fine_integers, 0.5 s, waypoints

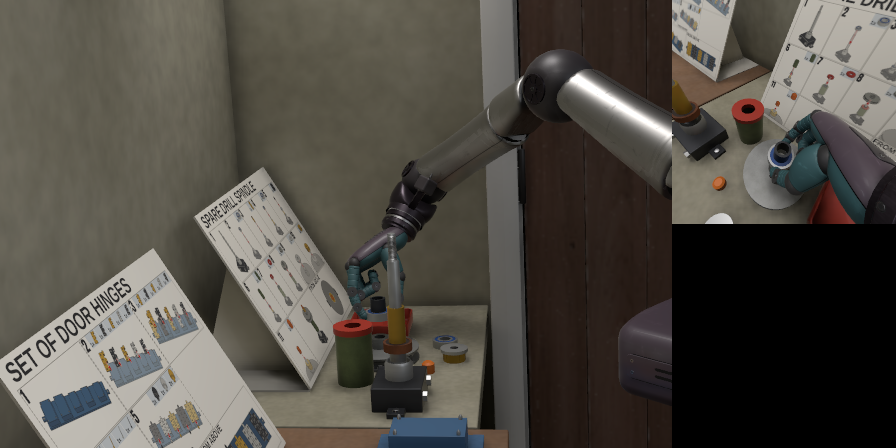R 648 90 78, -42 22 -88, 46 89 0, 20, tips 15 24 124, 15 71 125, 6 45 62, -10 42 56, -22 42 51. Base. Camera -562 1080 559, 78 -59 -21, -61 -79 -7
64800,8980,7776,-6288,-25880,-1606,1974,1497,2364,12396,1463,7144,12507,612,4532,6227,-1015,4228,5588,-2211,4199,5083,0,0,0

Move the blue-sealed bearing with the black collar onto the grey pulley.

64797,9057,4973,-6288,-25885,-1605,412,1774,5042,11509,1881,4368,11611,614,4534,6218,-1061,4177,5654,-2174,4200,5069,11,-54,1
